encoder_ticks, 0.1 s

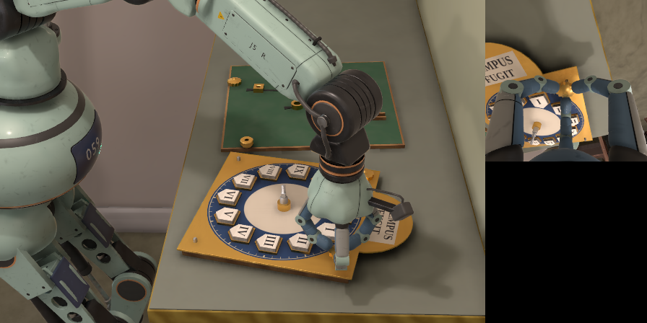R joints 30 58 54 4 64 112, 566 -328 40, -1 1 -100, -80 -60 0, 22, tips 0 -20 132, 17 8 132, -16 9 132. Torso joints 287. Base. Camera 597 -1147 781, -16 80 -57, 99 16 -5
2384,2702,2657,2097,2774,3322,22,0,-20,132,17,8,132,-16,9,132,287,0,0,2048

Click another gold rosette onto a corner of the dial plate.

2383,2704,2663,2095,2761,3324,7,0,-14,129,10,3,128,-9,4,127,287,0,0,2048
